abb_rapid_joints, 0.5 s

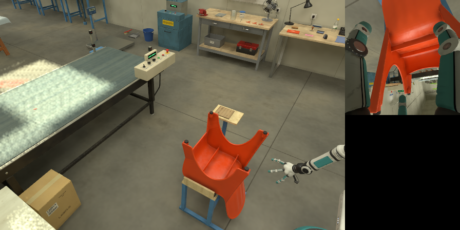R joints 14 20 135 0 -18 -26, 576 -128 349, 65 -16 -74, 75 26 61, 158, tips 0 -90 146, 86 -28 146, 53 72 147, -53 73 147, -86 -28 147. Torso joints 580. Base. Camera 610 1311 1840, 43 -65 -62, -83 -55 0
MoveAbsJ [13.9,20.0,135.3,0.5,-17.7,-25.9], vmax, fine, tool0;
g_MoveTo 158.1;
Set_thumb [0.0,-90.5,146.5];
Set_index [85.8,-28.0,146.3];
Set_middle [52.6,72.3,147.0];
Set_ring [-52.8,72.6,146.9];
Set_little [-85.7,-27.9,146.9];
Set_torso [579.8];
Set_base [0.0,0.0,0.0];

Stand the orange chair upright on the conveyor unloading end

MoveAbsJ [13.9,19.4,135.4,0.5,-17.1,-25.8], vmax, fine, tool0;
Set_thumb [0.0,-89.6,146.8];
Set_index [85.4,-28.0,146.4];
Set_middle [53.2,73.3,146.0];
Set_ring [-52.9,72.4,147.0];
Set_little [-85.6,-27.8,147.0];
Set_torso [525.8];
Set_base [0.0,0.2,0.0];
